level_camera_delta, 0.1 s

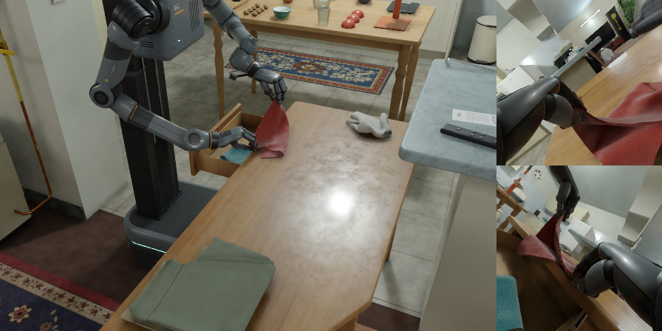R -4 923 1460, 68 72 13, 70 -70 16, 0, tips 17 41 122, 24 56 124, 6 55 124, -13 52 121. L 103 816 1620, 38 90 -23, -77 44 45, 0, tips 16 -39 124, 24 -53 126, 6 -51 126, -13 -48 121. Base. Camera 1657, -1 57 82, 100 1 0

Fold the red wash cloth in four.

R500500500500500500501t500503500i500497499m500500500r500499500 Lt506463481i498521489m500512493r499500500 B500500500
